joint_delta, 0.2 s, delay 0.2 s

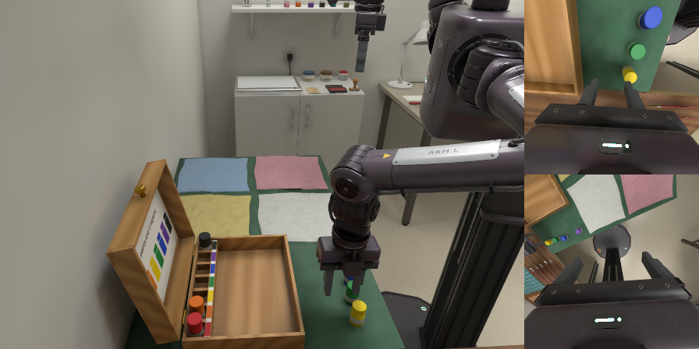R joints 163 20 -112 121 -53 60 -162, 307 -20 467, 0 0 -100, 0 -100 0, 110. L joints 93 99 -118 122 -68 -14 38, 285 413 107, 0 0 -100, -95 -31 0, 47. Torso joints 808. Base. Camera 312 969 681, 22 -84 -50, -97 -25 1

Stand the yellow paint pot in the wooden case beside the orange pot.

R500499499498500500499500 L467537437531583446466500 B500500500
